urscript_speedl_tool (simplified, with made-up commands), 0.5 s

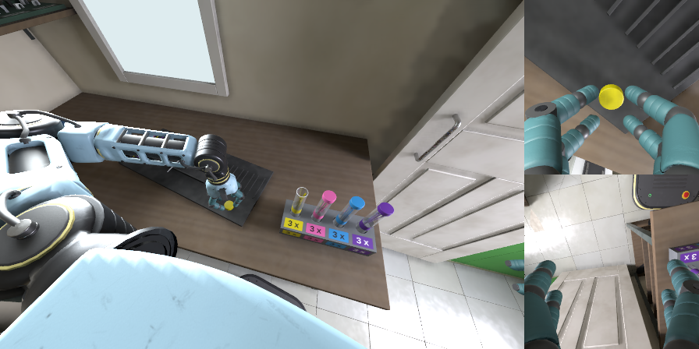R 466 314 5, 0 100 0, -90 0 44, 112, tips 19 -66 131, 19 66 131, -19 66 131, -19 -66 131. L -113 509 270, 1 100 0, 96 -1 29, 26, tips 18 21 131, 19 -21 131, -19 -21 131, -19 21 131. Base. Head 26 53. Camera 565, 0 80 59, 100 0 0

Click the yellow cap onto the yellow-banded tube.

right: speedl(in_tool([0.000, 0.000, 0.000, 0.00, 0.00, 0.00]), a=5)
right: rq_move(0)
right: set_thumb([0.000, 0.000, 0.000])
right: set_index([0.000, 0.000, 0.000])
right: set_middle([0.000, 0.000, 0.000])
right: set_ring([0.000, 0.000, 0.000])
left: speedl(in_tool([0.001, -0.001, 0.038, 0.02, 0.00, 0.00]), a=5)
left: rq_move(197)
left: set_thumb([0.000, -0.004, -0.001])
left: set_index([0.000, 0.005, 0.000])
left: set_middle([0.000, 0.005, 0.000])
left: set_ring([0.000, -0.005, 0.000])
set_base([0.000, 0.000, 0.000])
set_head([0.00, 0.00])
